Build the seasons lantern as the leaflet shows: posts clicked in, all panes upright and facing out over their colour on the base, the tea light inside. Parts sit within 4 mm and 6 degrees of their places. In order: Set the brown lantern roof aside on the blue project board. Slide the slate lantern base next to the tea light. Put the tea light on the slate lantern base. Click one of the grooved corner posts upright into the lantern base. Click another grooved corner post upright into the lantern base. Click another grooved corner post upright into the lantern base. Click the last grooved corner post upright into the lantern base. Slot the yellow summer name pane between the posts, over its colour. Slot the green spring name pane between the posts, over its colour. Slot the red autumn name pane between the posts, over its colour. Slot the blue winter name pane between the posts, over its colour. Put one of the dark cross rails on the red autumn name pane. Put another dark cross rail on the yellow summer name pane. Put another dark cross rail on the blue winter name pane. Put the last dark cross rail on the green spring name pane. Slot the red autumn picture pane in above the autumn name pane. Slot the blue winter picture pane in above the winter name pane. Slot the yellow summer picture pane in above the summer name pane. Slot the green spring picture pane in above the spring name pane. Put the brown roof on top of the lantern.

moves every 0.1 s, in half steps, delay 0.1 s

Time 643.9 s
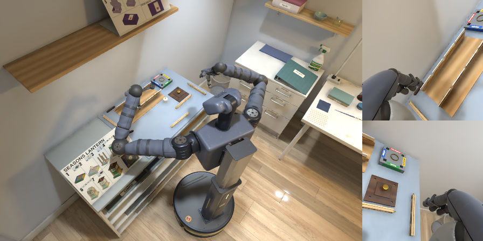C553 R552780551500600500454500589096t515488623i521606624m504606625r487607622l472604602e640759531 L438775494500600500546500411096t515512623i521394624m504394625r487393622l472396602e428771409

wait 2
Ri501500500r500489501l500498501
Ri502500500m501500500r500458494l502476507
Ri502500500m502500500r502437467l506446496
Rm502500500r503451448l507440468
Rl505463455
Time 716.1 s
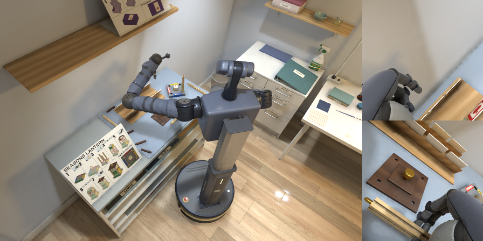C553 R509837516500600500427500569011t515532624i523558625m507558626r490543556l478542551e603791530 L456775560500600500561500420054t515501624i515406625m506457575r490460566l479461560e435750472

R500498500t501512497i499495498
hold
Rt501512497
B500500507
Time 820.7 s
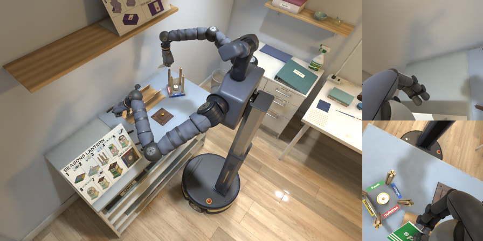C553 R483773588472588538551547428000t515540623i522552625m506550625r490543556l478542551e558710587 L422772464500600500599500486037t515479625i524427626m506427626r490460566l479461560e475747388

hold
hold
R501500498500502500500
R503500500498508499500
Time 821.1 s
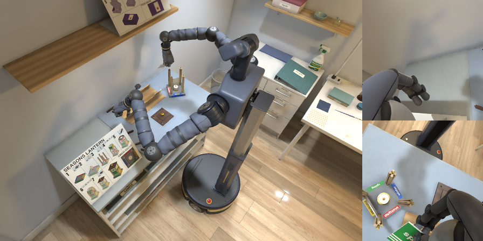C553 R483773588472588538551547428000t515540623i522552625m506550625r490543556l478542551e558710587 L423772464500600500599500486037t515479625i524427626m506427626r490460566l479461560e475747388

R509498502496516499500
R516498503493532496500
R522498505490548497500
R526496506487558497500
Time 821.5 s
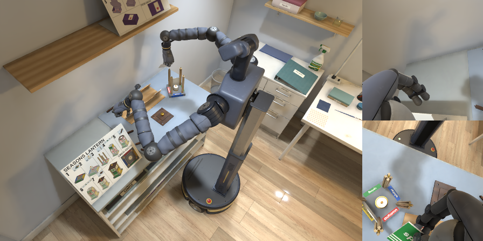C553 R485773588476589539545545423000t515540623i523552625m506550625r490543556l478542551e559710587 L423772464500600500599500486037t515479625i524427626m506427626r490460566l479461560e475747388

R530496507484562500500e541500523
R533498507484564500500e549498525
R535496508485566503500
R532496508485566506500t502535480i496482490m498479486
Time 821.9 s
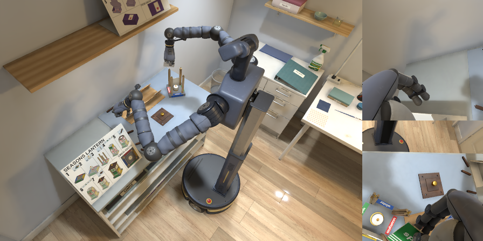C553 R491772589494593536509536407000t515540623i523552625m506550625r490543556l478542551e567711592 L423772464500600500599500486037t515479625i524427626m506427626r490460566l479461560e475747388

R534498510485566506500
R535498508486566507500i496483491e573500524
R535500508488566508500i495486493e579496521
R535500508488566511500
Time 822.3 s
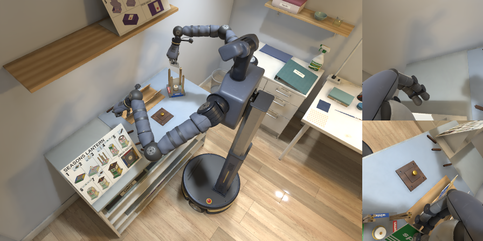C553 R499772591506597525462525411000t515540623i524551624m506551625r490543556l478542551e582712598 L423772464500600500599500486037t515479625i524427626m506427626r490460566l479461560e475747388

R535502508490566512500i497482490
R536504507491566514500i500477488m498480486
R536506507493566515500t502534481i499479489
R532512506494558513500t501535480i496484492
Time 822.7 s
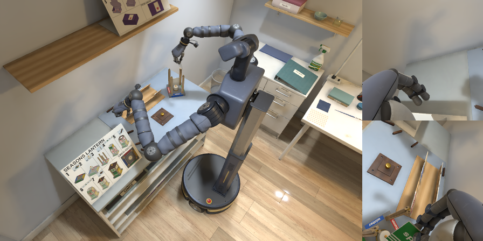C553 R507773592507599513419513443000t515540623i523552625m506550625r490543556l478542551e600712601 L423772464500600500599500486037t515479625i524427626m506427626r490460566l479461560e475747388

R526518503497546510500e554500498
R516520503498530506500e528498497
R507518501499516504500i495488494m498478485
R503510500500508500500
